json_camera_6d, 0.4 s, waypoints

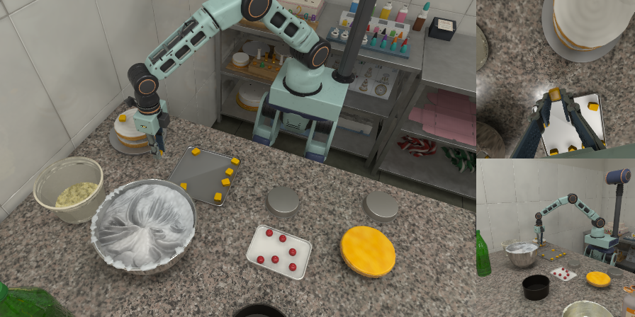R -259 -27 1096, -3 64 76, 29 -73 62, 22. Base. Camera 1784, 3 -65 -76
{"arm": {"position": [-0.259, -0.027, 1.096], "rotation": [-0.957, -0.239, 0.164, 0.289, -0.726, 0.624], "gripper": 0.022}, "base": [0.000, 0.000, 0.000]}

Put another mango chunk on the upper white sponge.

{"arm": {"position": [-0.352, -0.113, 1.121], "rotation": [-0.944, -0.268, 0.192, 0.328, -0.716, 0.616], "gripper": 0.021}, "base": [0.000, 0.000, 0.000]}
